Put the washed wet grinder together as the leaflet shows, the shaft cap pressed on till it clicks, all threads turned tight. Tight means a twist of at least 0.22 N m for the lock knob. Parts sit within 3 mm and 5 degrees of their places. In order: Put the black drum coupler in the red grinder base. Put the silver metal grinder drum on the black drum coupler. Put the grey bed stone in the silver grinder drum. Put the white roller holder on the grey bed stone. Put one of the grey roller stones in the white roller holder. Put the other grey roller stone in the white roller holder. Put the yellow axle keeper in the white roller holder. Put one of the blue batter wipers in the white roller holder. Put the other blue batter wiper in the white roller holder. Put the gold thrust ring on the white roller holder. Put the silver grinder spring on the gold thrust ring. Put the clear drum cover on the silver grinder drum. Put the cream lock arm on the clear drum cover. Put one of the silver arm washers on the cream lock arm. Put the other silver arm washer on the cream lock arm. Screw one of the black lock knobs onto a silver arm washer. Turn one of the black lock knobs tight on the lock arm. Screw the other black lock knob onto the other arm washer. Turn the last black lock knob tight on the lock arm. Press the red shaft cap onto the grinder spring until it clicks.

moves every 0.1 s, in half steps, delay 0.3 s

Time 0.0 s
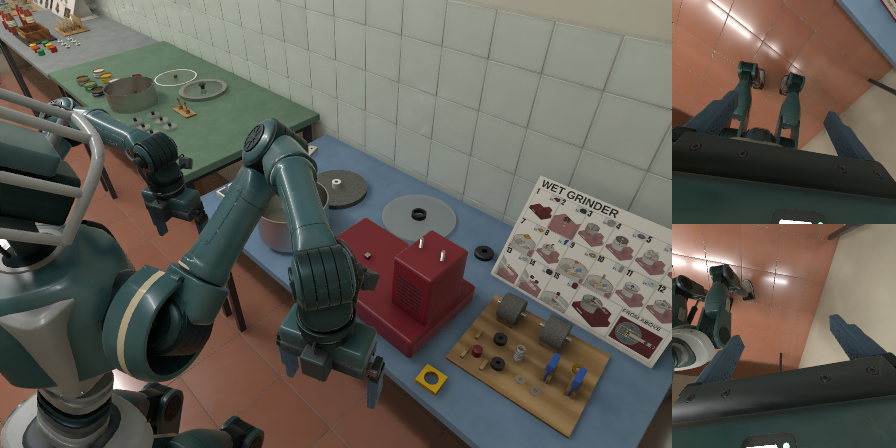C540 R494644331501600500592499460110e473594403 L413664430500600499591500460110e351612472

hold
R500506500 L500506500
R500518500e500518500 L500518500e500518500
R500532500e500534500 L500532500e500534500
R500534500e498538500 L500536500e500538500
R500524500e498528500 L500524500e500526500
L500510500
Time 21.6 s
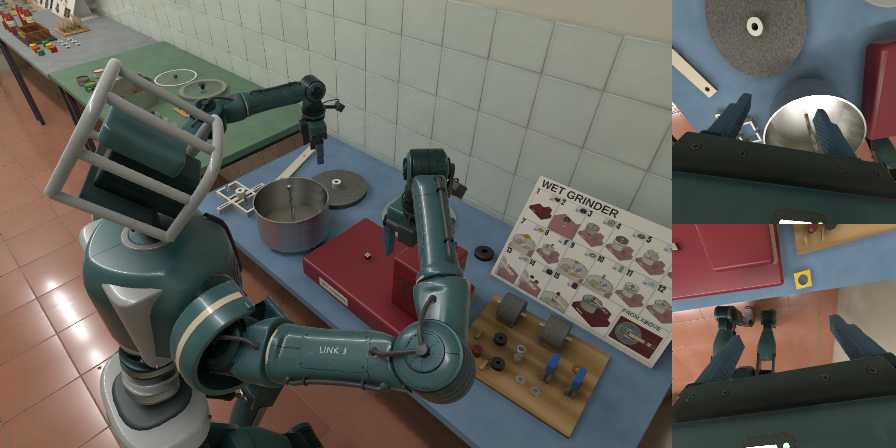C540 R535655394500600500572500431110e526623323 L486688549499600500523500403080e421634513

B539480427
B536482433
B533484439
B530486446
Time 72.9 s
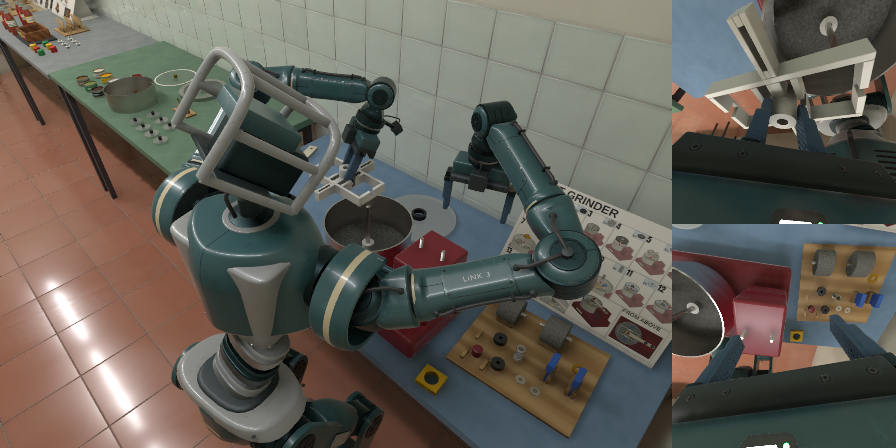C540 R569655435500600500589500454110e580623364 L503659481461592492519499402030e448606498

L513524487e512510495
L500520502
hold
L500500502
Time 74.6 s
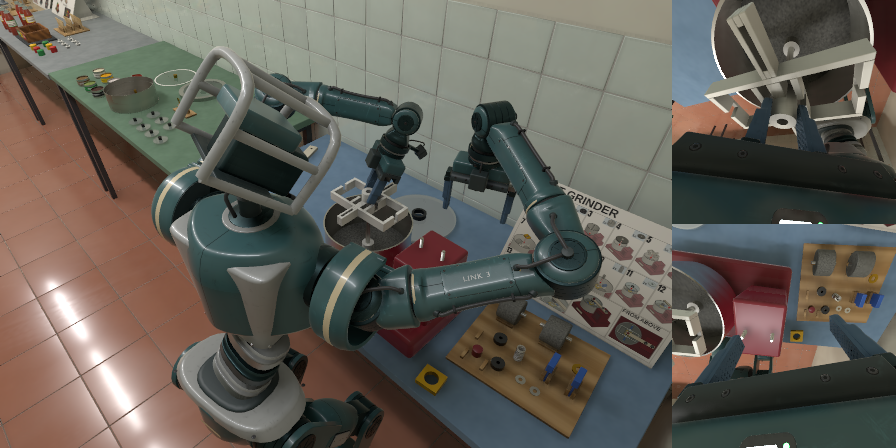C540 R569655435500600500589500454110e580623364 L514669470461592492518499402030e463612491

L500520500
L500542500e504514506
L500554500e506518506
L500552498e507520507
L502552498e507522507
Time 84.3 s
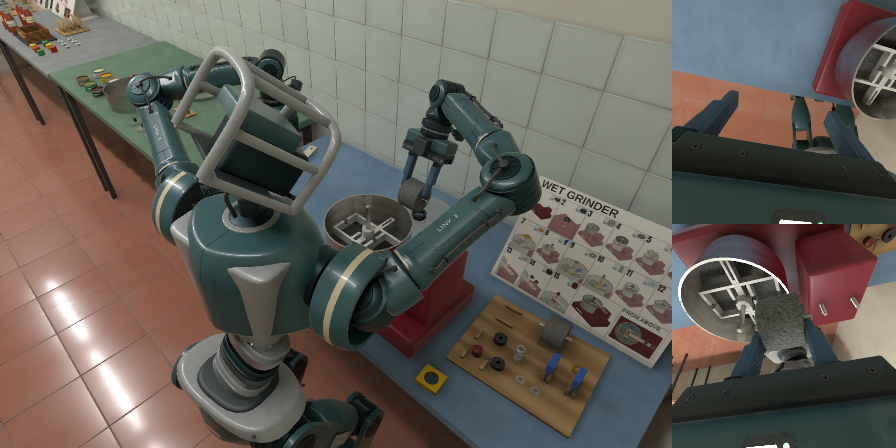C540 R538657463471592473569500427050e569613402 L459654506499600499567500426110e386613503

R402500552502504502500e447496560
R416518543e454502550
R437538533e467512541
R466568519500502500500e490526527
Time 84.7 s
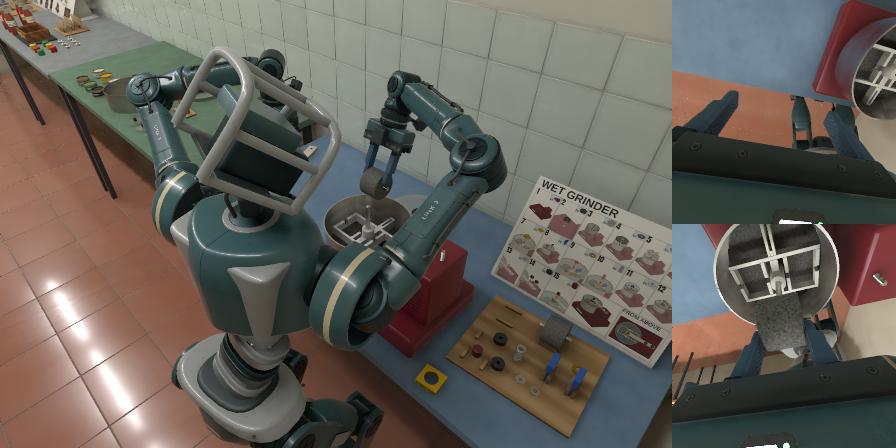C540 R516656474471592473568500426050e559612416 L459654506499600499567500426110e386613503

R491584507e509534515
R502572500e513530507
R504546498e510520503
R502520500e504508500
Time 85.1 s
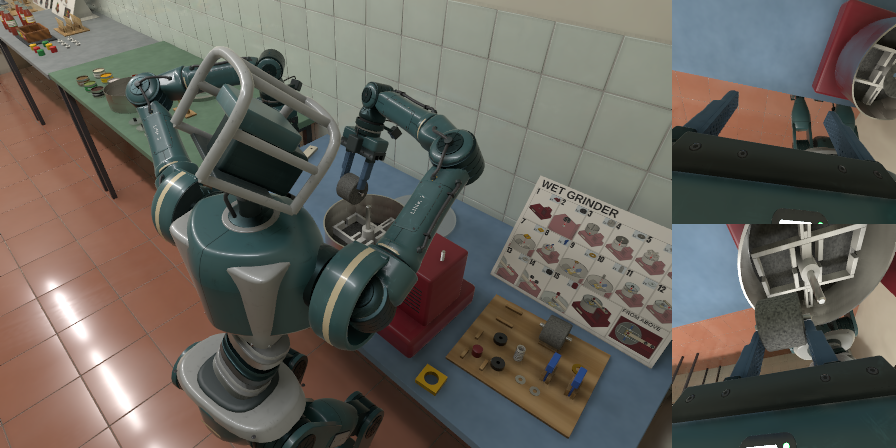C540 R505667480470592474566500425050e552614425 L459654506499600499567499426110e386613503

hold
hold
hold
R500516498
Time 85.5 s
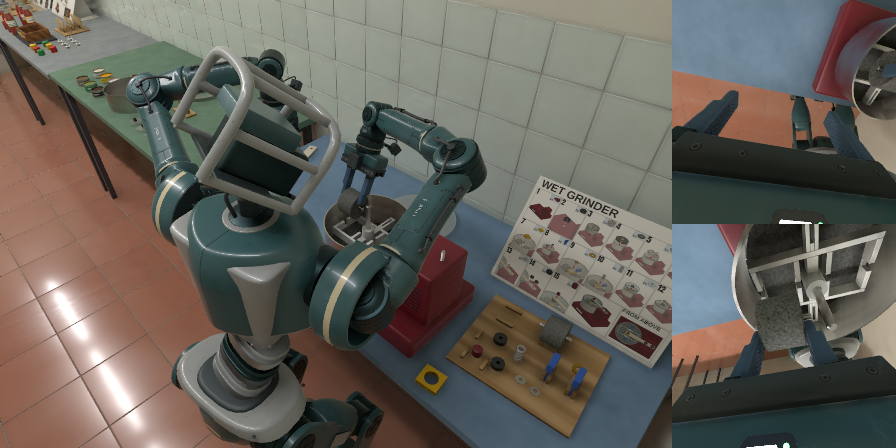C540 R505677480470592475566501425050e554619426 L459654506499600499567499426110e386613503

R500536498
R502546496
R502540498
R500528498
R500516500
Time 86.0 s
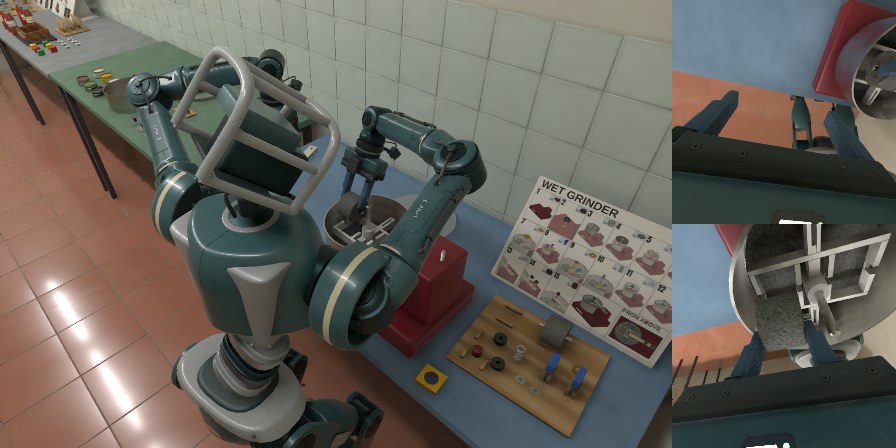C540 R505681480470592474566500425050e554621427 L459654506499600499567499426110e386613503

R500510500
R500508500e496498504
hold
hold
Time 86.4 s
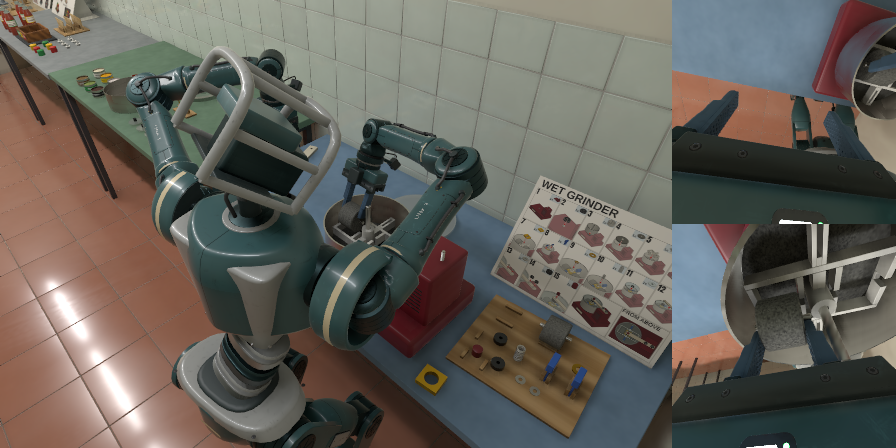C540 R505688479470592474566500425050e556625428 L459654506499600499567499426110e386613503

hold
hold
R502514500
R502530500
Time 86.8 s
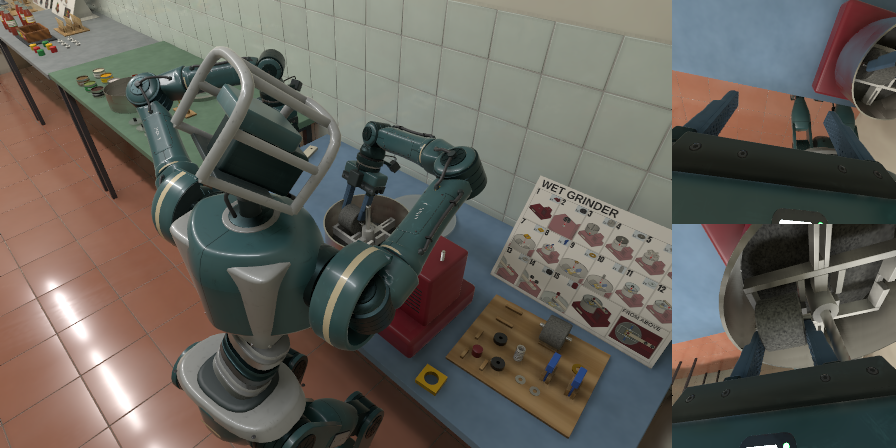C540 R505689479470592474566500425050e555624428 L459654506499600499567499426110e386613503

R502536500
R500528500
R500518500
R500510500
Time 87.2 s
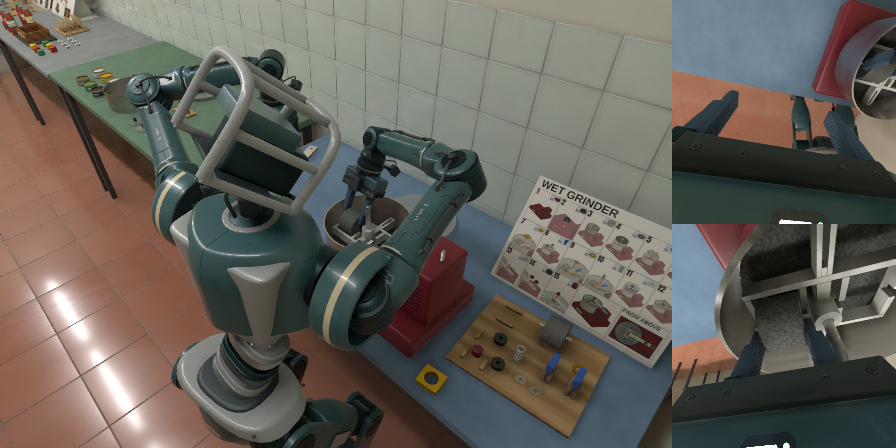C540 R506693480470592474566500425050e556626428 L459654506499600499567499426110e386613503

R500504500
hold
hold
R500502500500498500510
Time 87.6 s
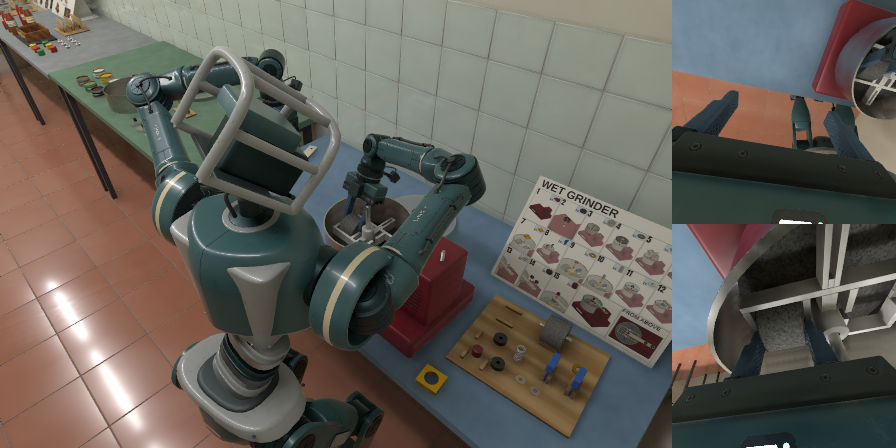C540 R506698480470592474566500425050e556629429 L459654506499600499567499426110e386613503

R500502500500498500505
hold
hold
hold
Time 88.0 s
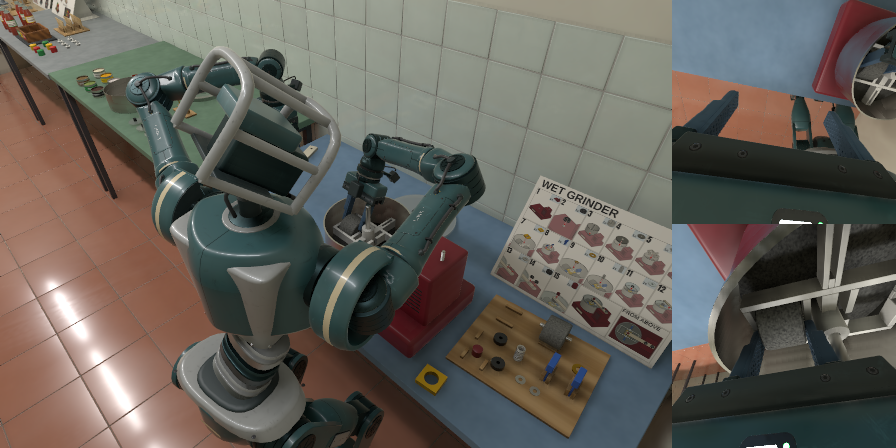C540 R505698480471592474567500425055e556629429 L459654506499600499567499426110e386613503

hold
R502490500500502500500
R502472500
R500438500e497466490
R500410500e493452485
R500394502e489450485
R504398498500500500515e491456483
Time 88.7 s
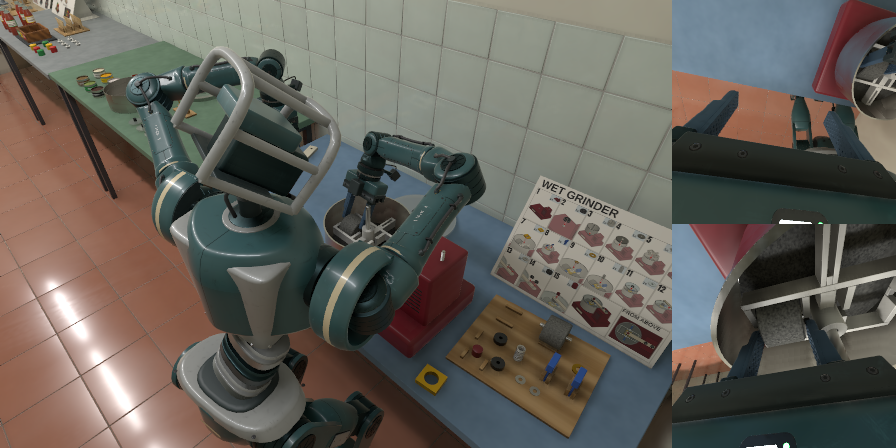C540 R506695480471592474566500425055e556628429 L459654506499600499567499426110e386613503

R525422484e508466473
R551452468500498500500e529480458
R574482454e546494446
R589498447500498500500e555502434
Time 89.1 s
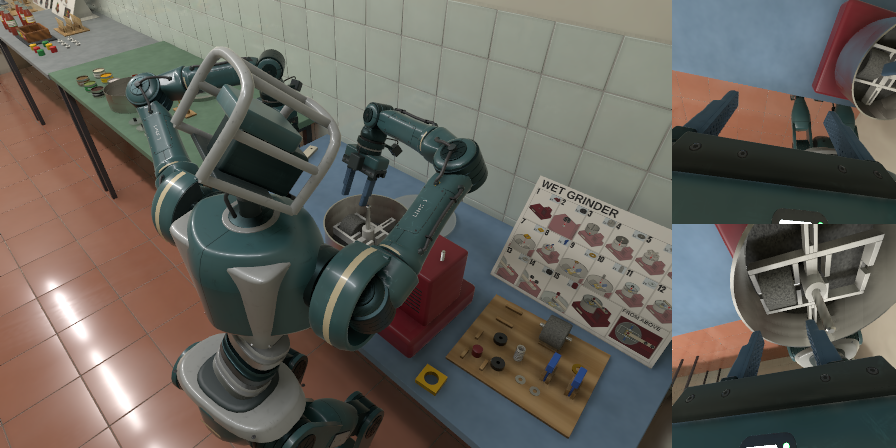C540 R506674480470592475566501425058e554618426 L459654506499600499567499426110e386613503

R593506443e554506432
R593510443498496500500e547510434
R593512443e543514433
R591514443e537512435
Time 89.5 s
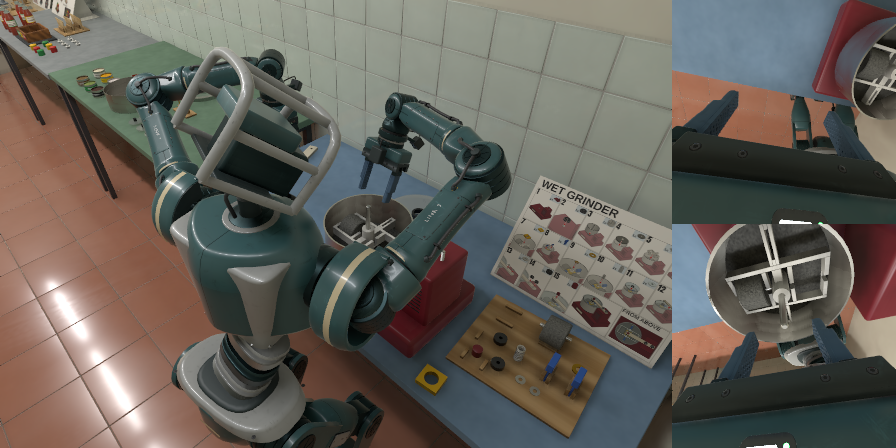C540 R521668471471592475567501425070e563616414 L459654506499600499567499426110e386613503

R593514443500498500500
R593512443500496500500
R593512445
R593514445498498500500e519516443
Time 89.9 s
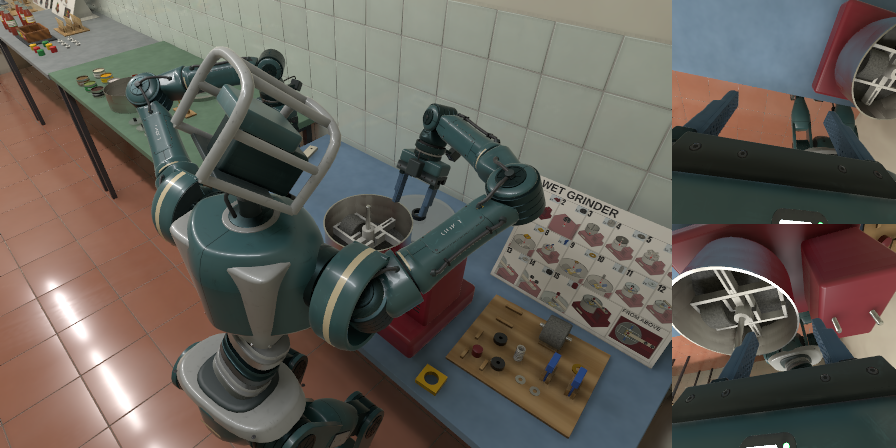C540 R541671459471592474568501426070e573618400 L459654506499600499567499426110e386613503

R593514443498496500500e514514447
R591512443e514518451
R591514445500498498500e512518453
R591518445500498498500e509518459
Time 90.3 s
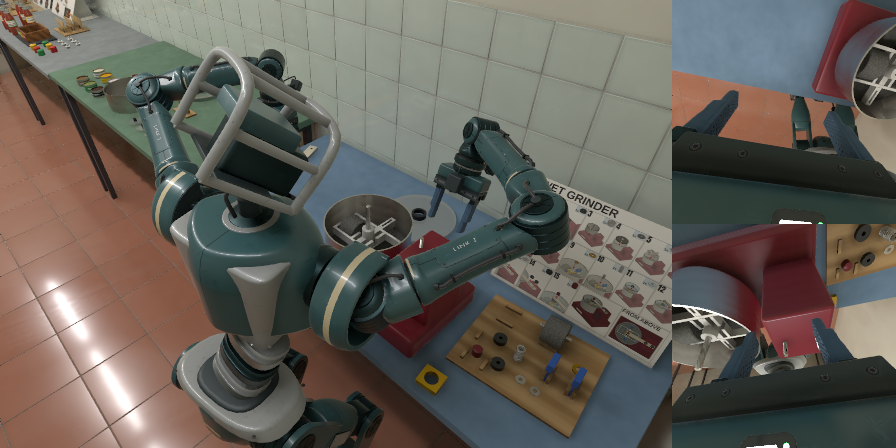C540 R561674447471592474569501428070e579622387 L459654506499600499567499426110e386613503

R589530447e507520464
R582544450500498500500e506524470
R578554454e506526476
R576560454500496498500
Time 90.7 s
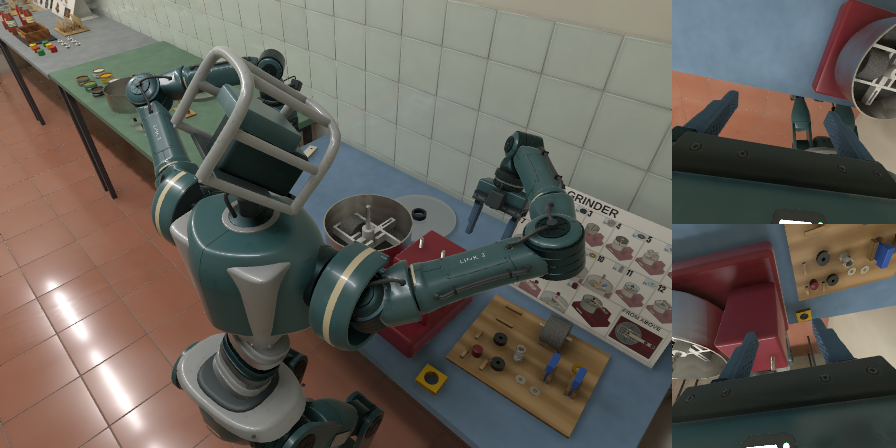C540 R581677435472592473571501429070e582626376 L459654506499600499567499426110e386613503

R576562454
R576562454
R576562454500498500500
R576562454
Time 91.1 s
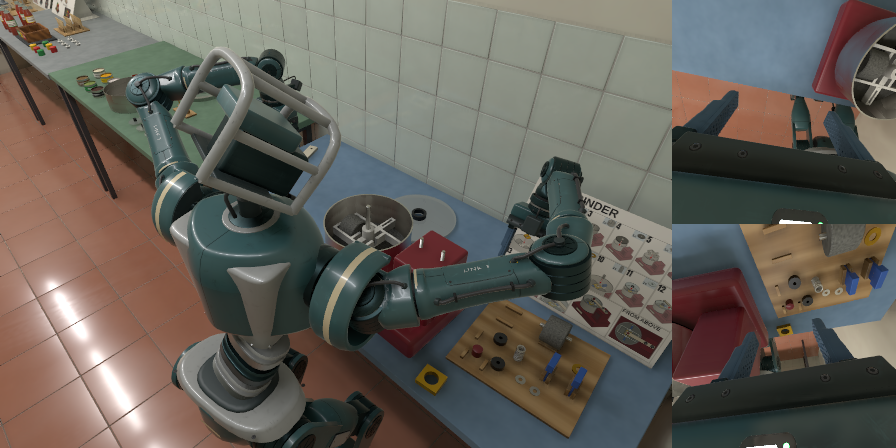C540 R598688425472592473572501430070e583632371 L459654506499600499567499426110e386613503

R572560458500498498500e505524518
R561556465
R536548479500498498500
R513538493
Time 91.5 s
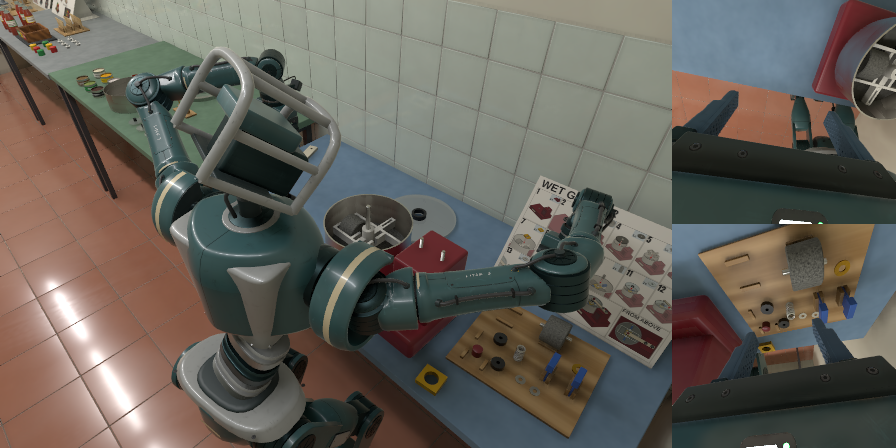C540 R614701415472592472573501431070e584639371 L459654506499600499567499426110e386613503

R502520502
hold
R500500502
hold
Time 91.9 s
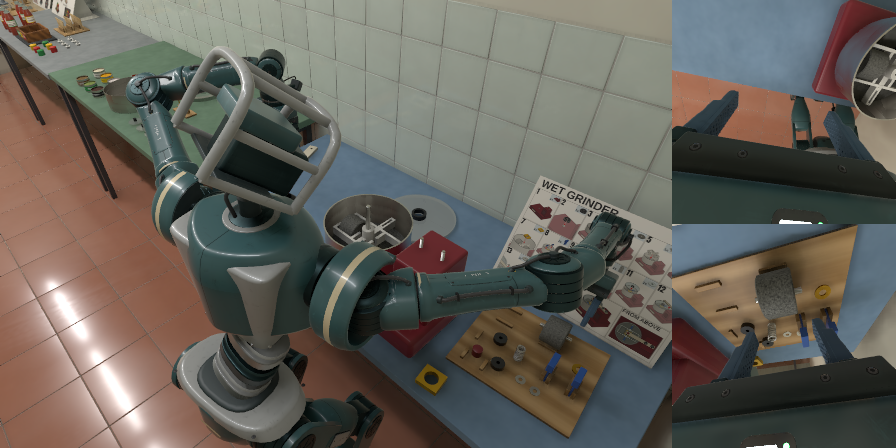C540 R623712410473592472573501432070e585644375 L459654506499600499567499426110e386613503

R500504502
R500520502
R500540502
R500548502
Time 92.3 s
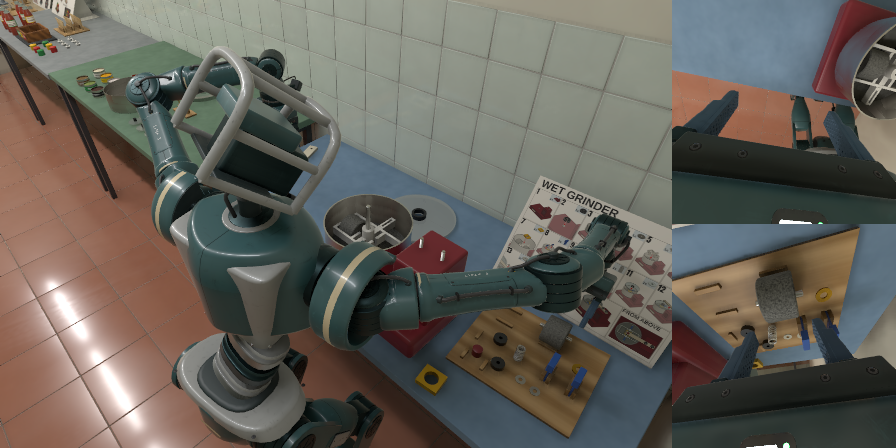C540 R623712410473592472574501432070e585644375 L459654506499600499567499426110e386613503

R502546504500500498500
R500534502
R500522500
hold
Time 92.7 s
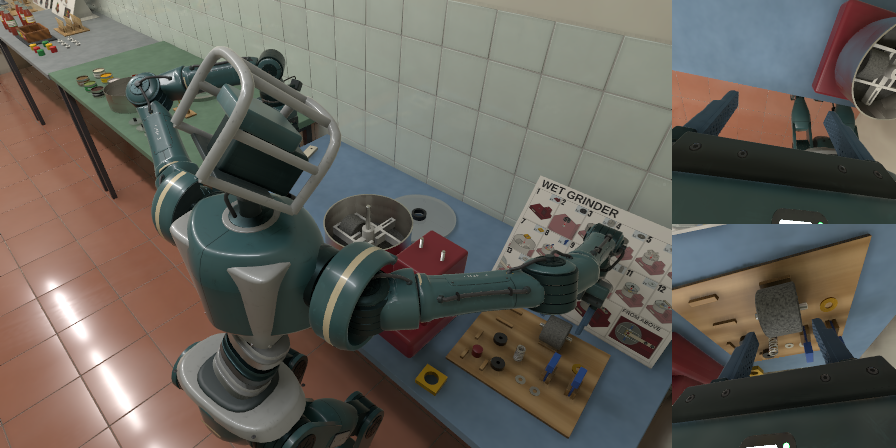C540 R623720410473592472573501432070e585647377 L459654506499600499567499426110e386613503

R500504500
R500500500
R500500500500500500460
R500500500500500500460
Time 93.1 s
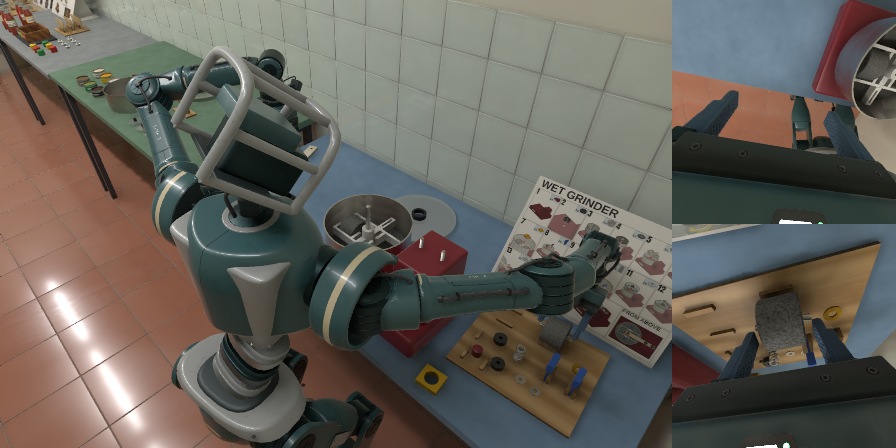C540 R623725411474592472574500432070e585650378 L459654506499600499567499426110e386613503

R500500500500500500460
R500500500500500500460
R500500500500500500460
R500500500500500500490
R500500500500500500490
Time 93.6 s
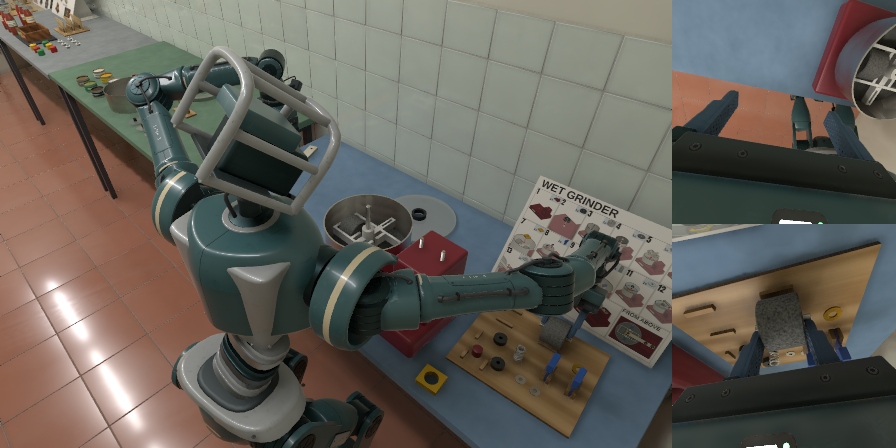C540 R623725411474592472574500432050e585650378 L459654506499600499567499426110e386613503

R500500500500500500490
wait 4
R500480500
R500456500e500474494
R500422502e499458486
R498398504e499456484
R489390507e497456482
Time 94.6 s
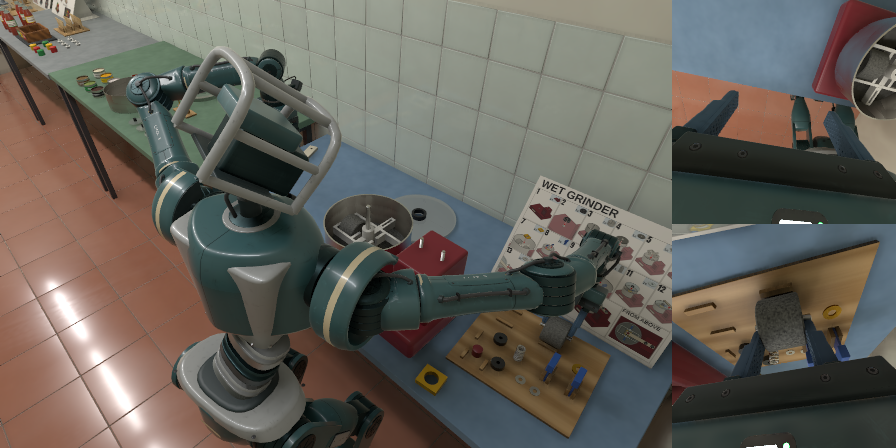C540 R623722411474592472574500432050e585650377 L459654506499600499567500426110e386613503

R475398512e495454482
R454410522500502502500
R437418531
R429424536498502500500
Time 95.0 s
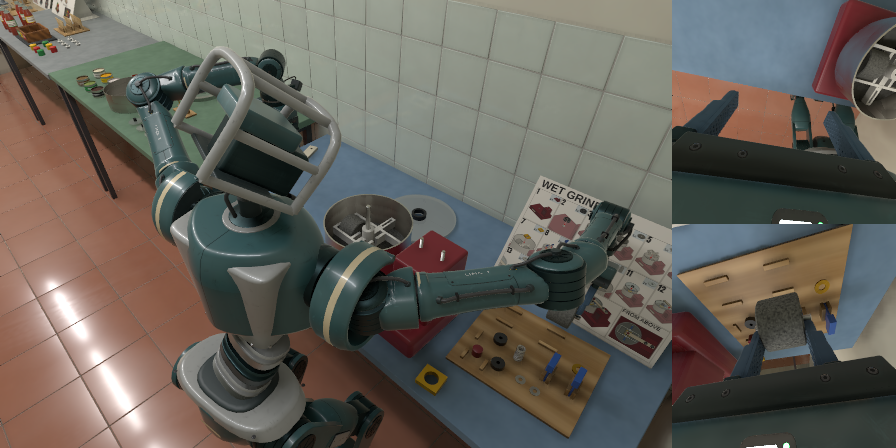C540 R622702412474593472573500432050e585641374 L459654506499600499567499426110e386613503

R425424538500502500500
R423424538500504502500
R423424540e492468505
R423426540e491462515
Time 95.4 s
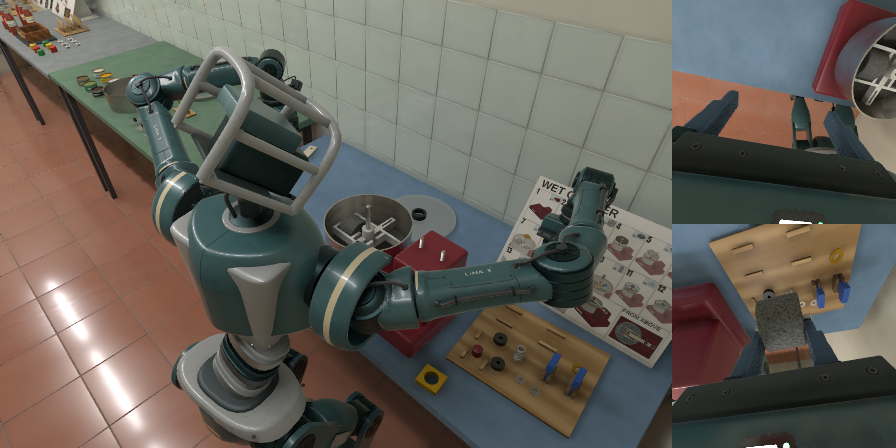C540 R608685418474592472573499431050e583633369 L459654506499600499567499426110e386613503

R420428542500502500500e490464519
R416438541e490470519
R414448545500502500500e490472525
R408456549500504502500e487470531
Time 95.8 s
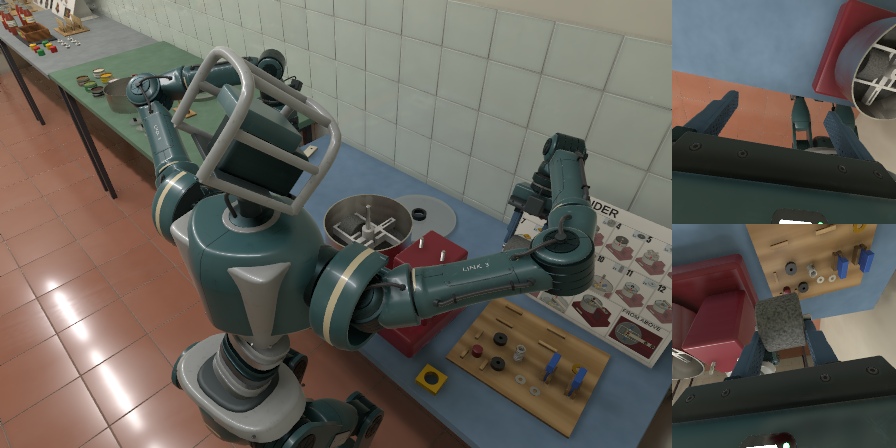C540 R592670426473592473571500430050e582626370 L459654506499600499567500426110e386613503

R404466550e487472537
R402474550500502500500e487476539
R402482550500504500500e485474543
R402490550e482476549
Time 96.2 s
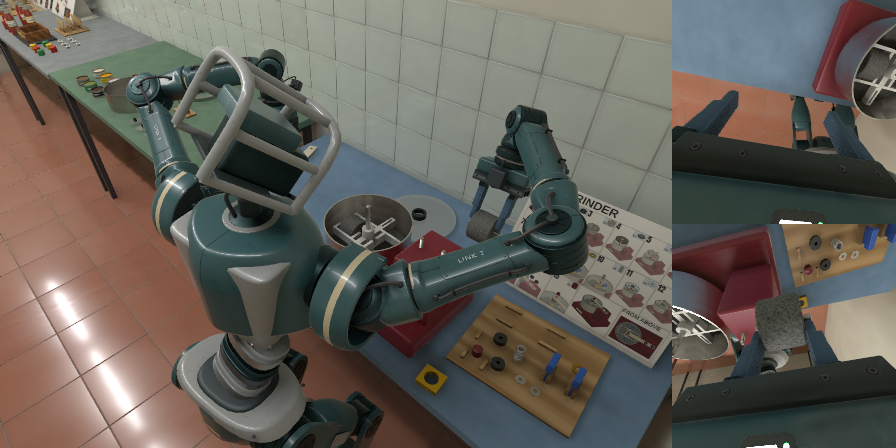C540 R573660435472592473570500428050e579620375 L459654506499600499567500426110e386613503

R400496552500504502500e480478553
R400498552e475480556
R402504552502502502500e473482560
R410528547502504500500e477494558
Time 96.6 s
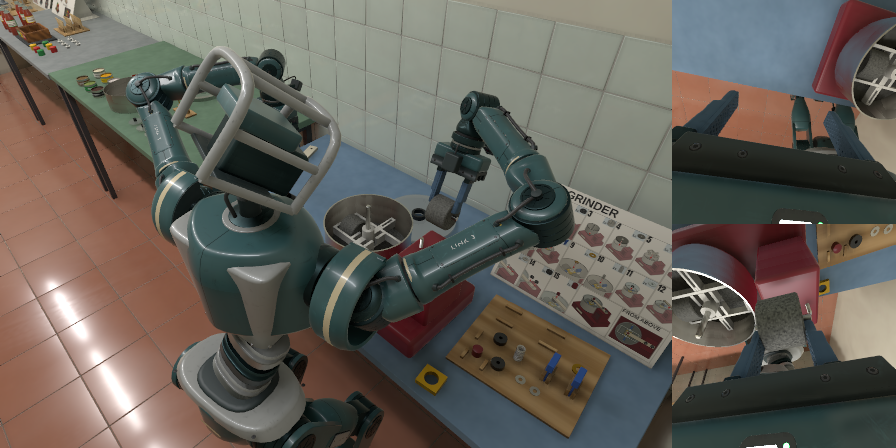C540 R552657445472592473568499427050e576614384 L459654506499600499567500426110e386613503

R420554542e483506557
R437572533500502502500e490518549
R456574525e495522540
R477560514e500522524
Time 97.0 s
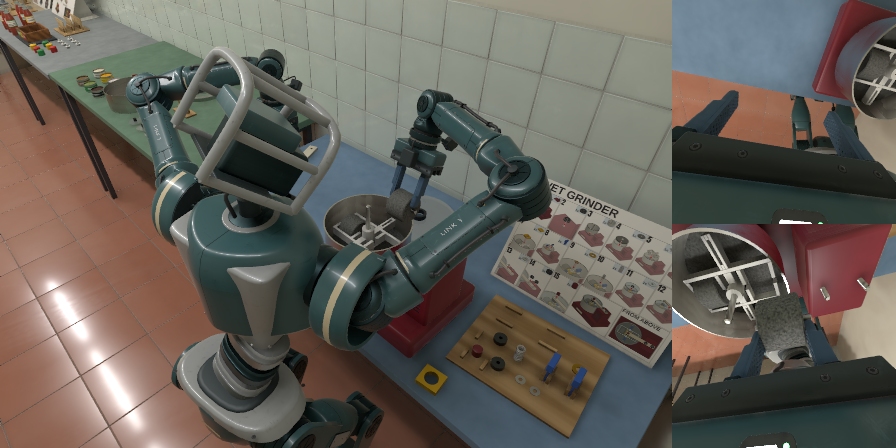C540 R530663456472593474567499425050e570612399 L459654506499600499567500426110e386613503

R492542505e503516510
R500520502
hold
hold
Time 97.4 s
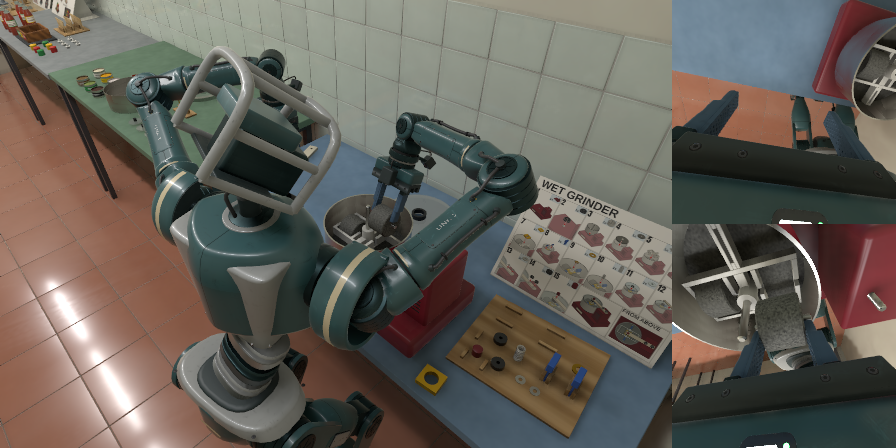C540 R523675459471592474566500425050e569615405 L459654506499600499567499426110e386613503

R500498500
R500500500
R500516498
R500534498
R502542498500502500500
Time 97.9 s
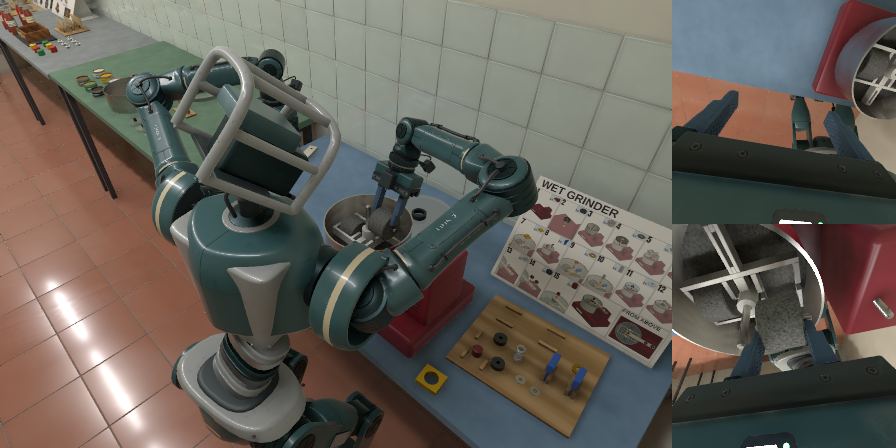C540 R523677459471592475566500425050e569616405 L459654506499600499567499426110e386613503

R502538500
R500526500
R500516500
R500510500
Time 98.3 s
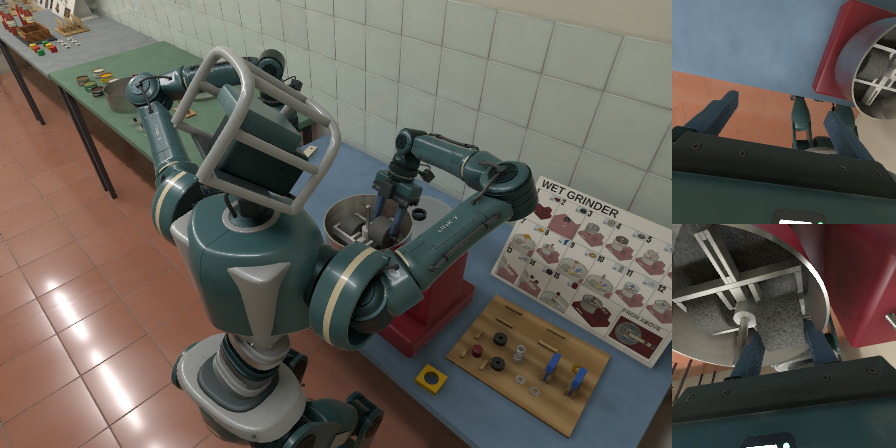C540 R524686459471592475566500424050e571620406 L459654506499600499567499426110e386613503

R500508500
hold
hold
hold
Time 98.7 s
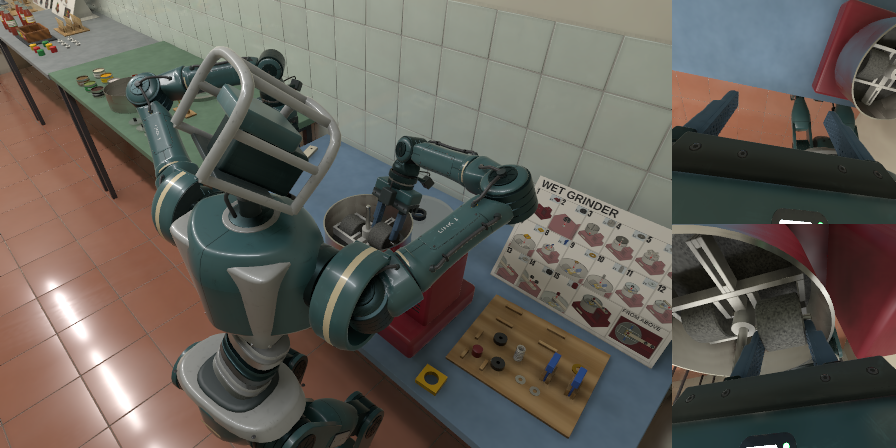C540 R524689459471592475566500424050e571621407 L459654506499600499567499426110e386613503

R500514500
R500532500e502512506
R500536498e499512510
R500526500e500508506
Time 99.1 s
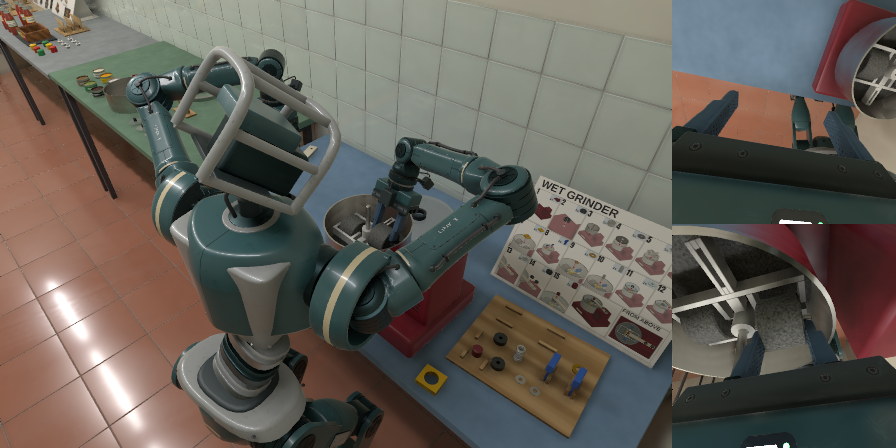C540 R524689459471592475566500425050e571622407 L459654506499600499567499426110e386613503

R500518500e500508506
R500510500
R500504500
hold
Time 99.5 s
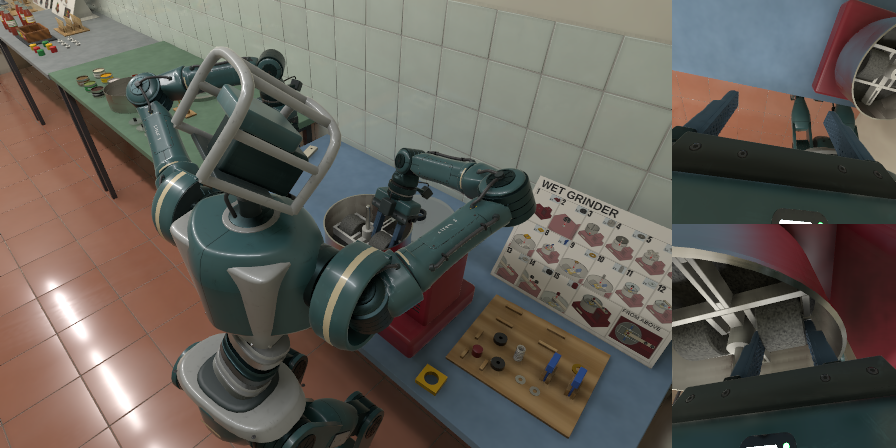C540 R524697459471592475566500425050e572624408 L459654506499600499567499426110e386613503

hold
R500502500500500500510
R500502500500500500505
hold
hold
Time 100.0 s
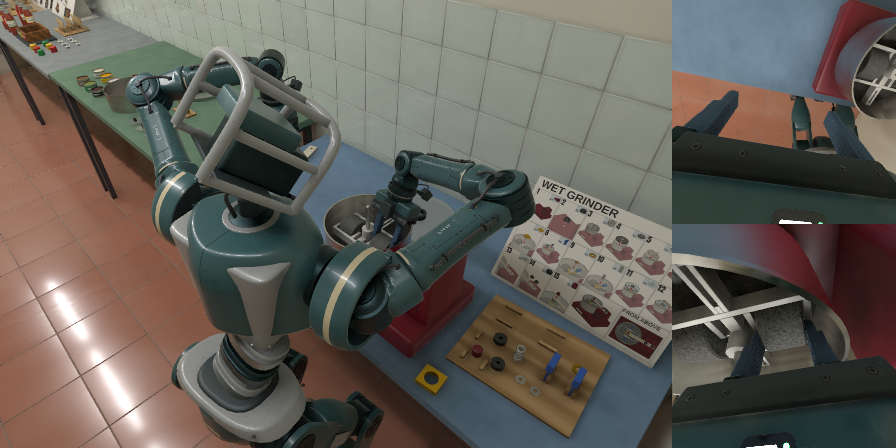C540 R524698459471592475566500425050e572625408 L459654506499600499567499426110e386613503

R500502498
hold
hold
R498490498498498500500
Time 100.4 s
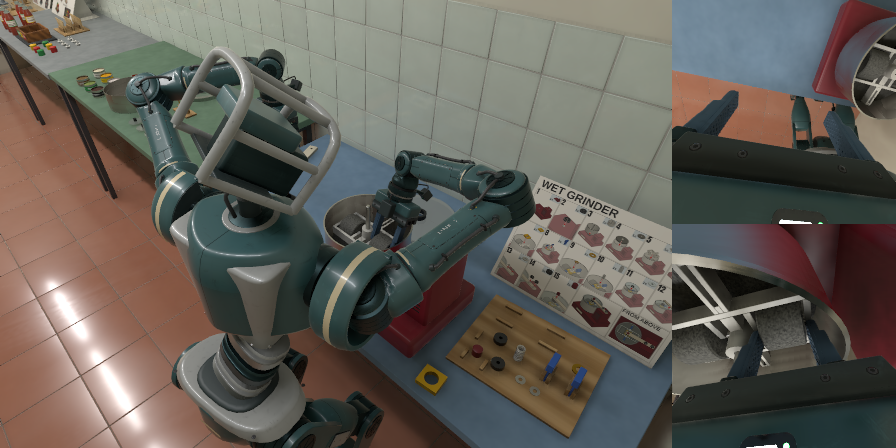C540 R524698459471592475566500425055e572625408 L459654506499600499567499426110e386613503

R498472498
R498440502
R500410502e491458485
R500396500e487452483
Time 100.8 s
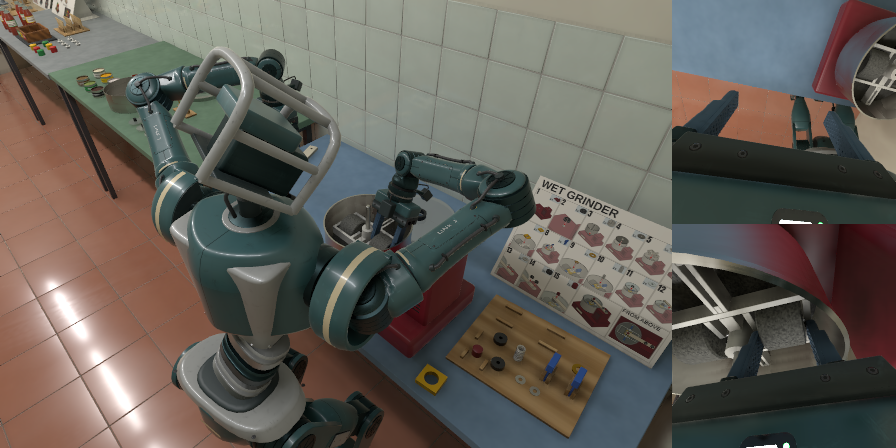C540 R524697459471592475566500425055e572625408 L459654506499600499567499426110e386613503

R502398498500502500521e487456481
R515422491500508500500
R532450480500518500500
R548476472498528502500
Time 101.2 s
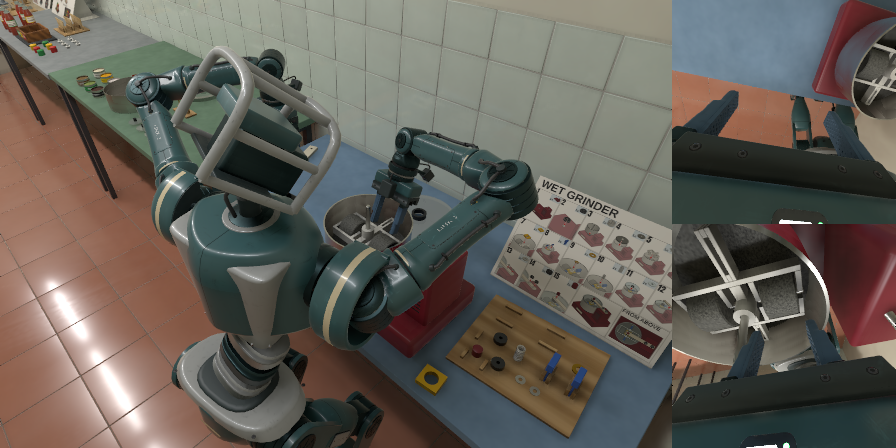C540 R523680459471592475566500425055e570617405 L459654506499600499567499426110e386613503

R559492467498532502500
R563500465500534500500
R565502465500536500500e520506427
R565500465500536500500
